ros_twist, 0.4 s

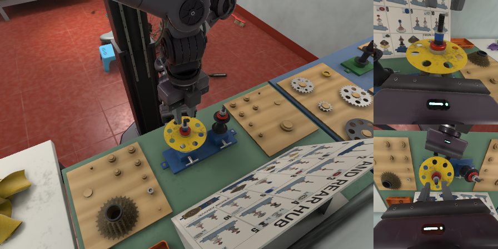R 426 -42 212, 0 0 -100, -10 99 0, 29. L 423 -38 99, 94 -25 -21, -26 -97 0, 24. Base. Camera 746 -216 653, -53 30 -80, 49 87 0

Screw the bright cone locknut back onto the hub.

right_twist: {linear: {x: 0.064, y: -0.142, z: 0.018}, angular: {x: -0.01, y: 0.01, z: 0.54}}
right_gripper: {position: 0.029}
left_twist: {linear: {x: 0.000, y: 0.000, z: 0.000}, angular: {x: 0.00, y: 0.00, z: 0.00}}
left_gripper: {position: 0.000}
cmd_vel: {linear: {x: 0.000, y: 0.000}, angular: {z: 0.000}}
